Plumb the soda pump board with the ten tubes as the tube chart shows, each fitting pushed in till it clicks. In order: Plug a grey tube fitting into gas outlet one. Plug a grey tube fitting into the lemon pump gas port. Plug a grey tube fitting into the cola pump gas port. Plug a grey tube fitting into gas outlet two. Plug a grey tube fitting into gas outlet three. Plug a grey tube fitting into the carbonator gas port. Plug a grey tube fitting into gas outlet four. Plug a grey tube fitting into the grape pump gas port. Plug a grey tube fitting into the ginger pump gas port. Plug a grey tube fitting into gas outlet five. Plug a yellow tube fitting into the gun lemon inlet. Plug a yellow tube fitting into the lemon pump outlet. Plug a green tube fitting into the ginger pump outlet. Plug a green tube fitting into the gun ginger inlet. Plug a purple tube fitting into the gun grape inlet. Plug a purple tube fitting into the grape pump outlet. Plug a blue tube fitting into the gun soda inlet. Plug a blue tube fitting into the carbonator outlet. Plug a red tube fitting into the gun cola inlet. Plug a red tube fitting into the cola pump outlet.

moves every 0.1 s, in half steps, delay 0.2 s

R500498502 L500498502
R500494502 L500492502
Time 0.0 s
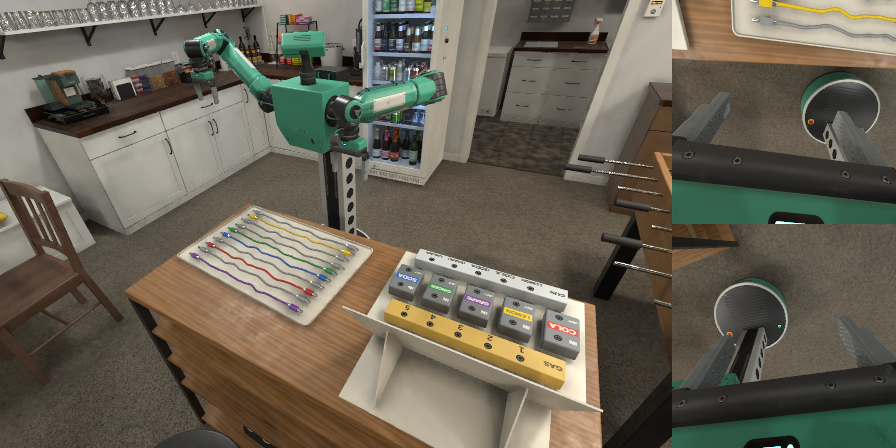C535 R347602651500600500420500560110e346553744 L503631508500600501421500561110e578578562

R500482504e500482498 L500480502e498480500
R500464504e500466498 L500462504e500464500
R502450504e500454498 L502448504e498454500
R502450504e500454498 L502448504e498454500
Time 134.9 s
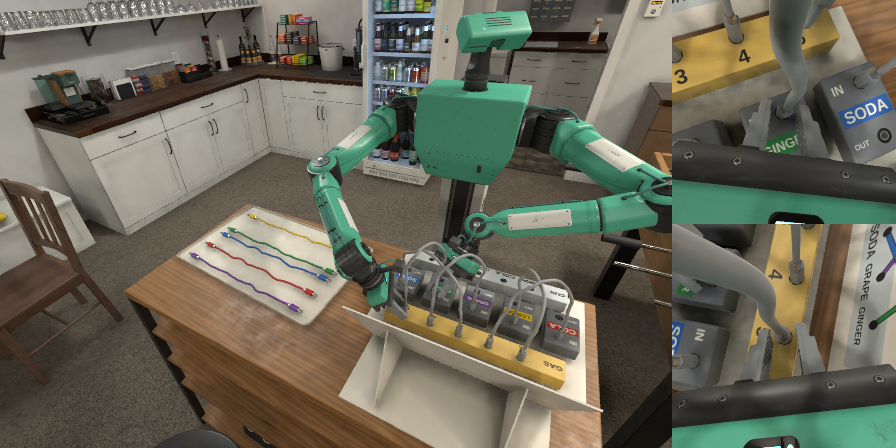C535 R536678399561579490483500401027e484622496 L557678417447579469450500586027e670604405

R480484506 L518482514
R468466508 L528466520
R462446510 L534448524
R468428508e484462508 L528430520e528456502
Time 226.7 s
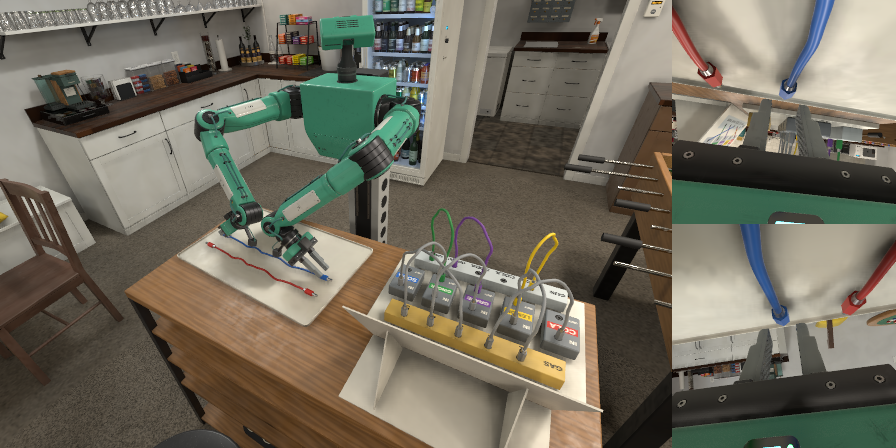C535 R383688512434561544445500416027e380600553 L479688449567562459553500585027e517598465

R502508502 L502508502
hold
L500500502
R500502502500500498473 L500498502498502500473
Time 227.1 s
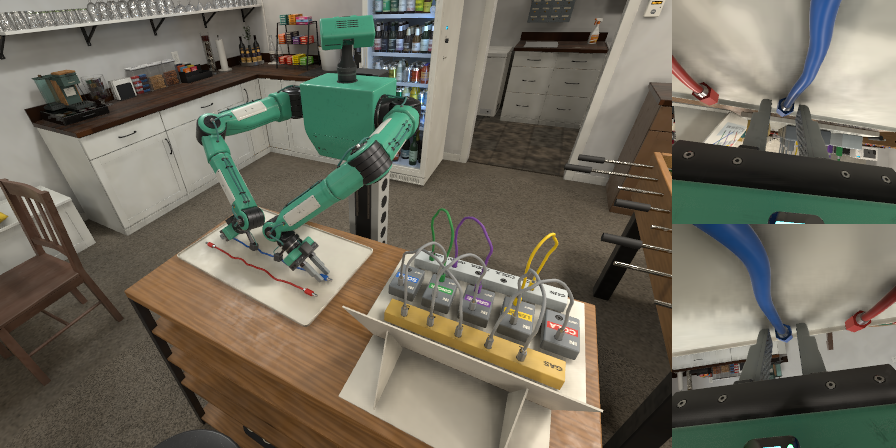C535 R383691512434561543445500416027e380602552 L479691449567562459553500585027e517600465

L500498502
L500498502500500500500
hold
hold
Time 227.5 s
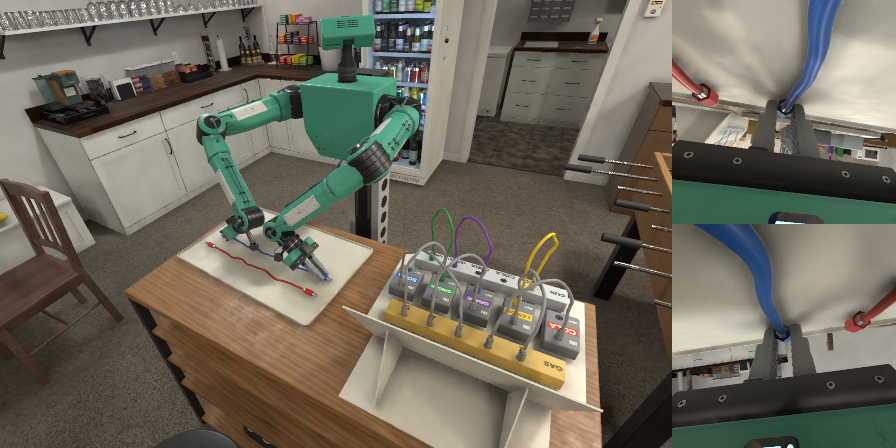C535 R383691512434561544445500417014e380602553 L479691449567561458553501585014e517600465

hold
R504476498496500494500e494480504 L502474506504498506500
R506450492492498488500 L502448512508494512500
R510426486486498480500 L504426520510488520500
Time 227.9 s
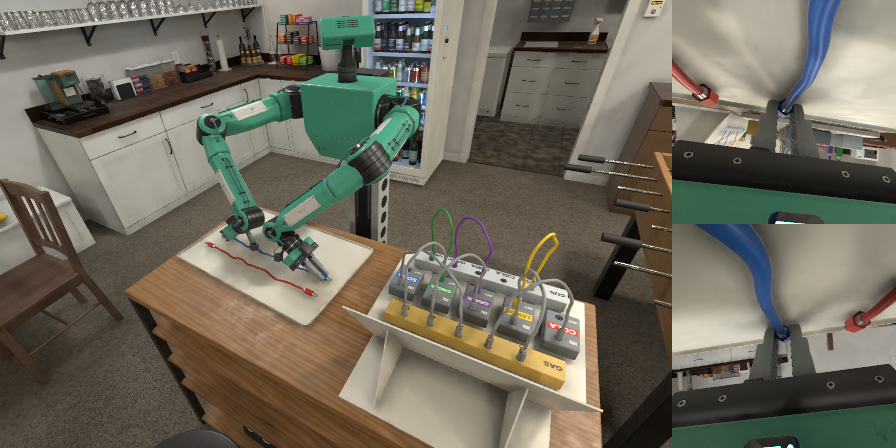C535 R383691512434562544445500416014e380600553 L479691449567562458553500585014e518599465

R514420486484496474500 L508418528514486526500e564444484
R514416482482496472500 L508416528516486530500e572444486
R516424482482496470500e472454542 L508424528516484532500e576456488
R516430480482496470500 L508430526514484532500
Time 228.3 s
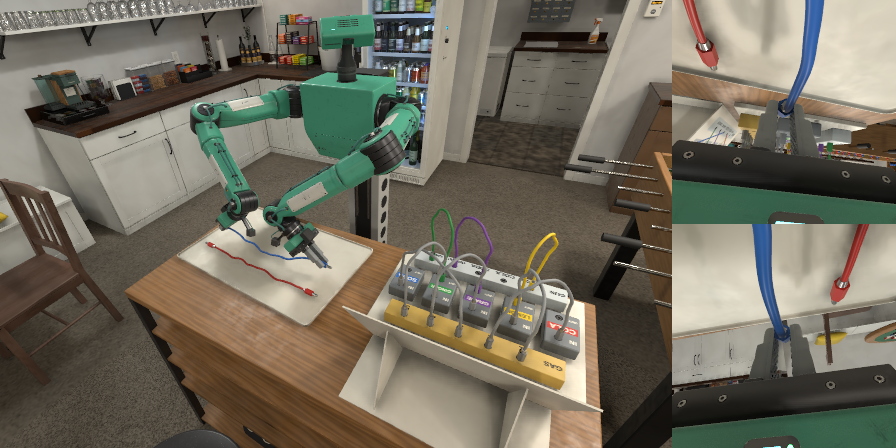C535 R385676508444575535447500415014e373589562 L480675453559575469546500589014e531586461

R518434480484496470500 L508434524514484532500
R520438482484496470500 L508436526512484530500
R522440482484496472500 L506440526512484532500
R524440482482496470500 L502440528510486532500
